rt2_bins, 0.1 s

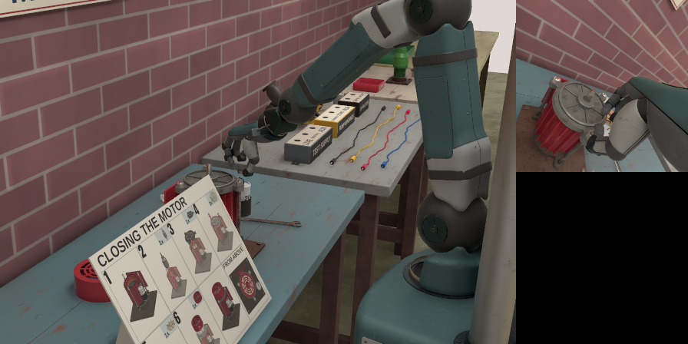R 565 -100 217, 23 3 -97, 92 -33 21, 10, tips 17 29 106, 17 65 108, 7 44 74. Base. Camera -236 1032 720, 52 -79 -34, -83 -56 2

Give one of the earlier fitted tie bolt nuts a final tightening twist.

0 139 138 135 126 135 136 228 128 128 128 128 128 128 128 128 128 128 128 128
